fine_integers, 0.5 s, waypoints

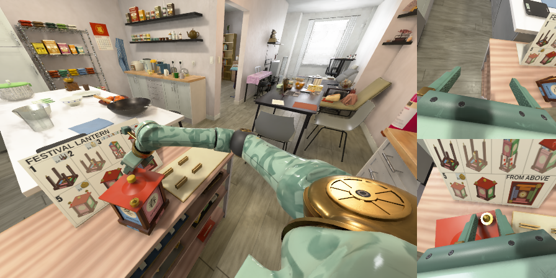R 627 -130 191, 54 31 -78, 50 -87 0, 40. L 466 372 293, 67 0 -74, 0 -100 1, 110. Base. Head -45 33. Camera 138 -63 573, 59 -59 -54, -71 -71 0
62650,-12971,19100,-27200,-7286,-9532,4014,46579,37167,29296,29256,88,11244,11000,0,0,0,-7835,5738

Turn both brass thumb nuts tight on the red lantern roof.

62664,-12994,22250,-27500,-6592,-9283,4014,46628,32065,28667,29518,2544,10067,9671,-13,1,0,-7829,5739
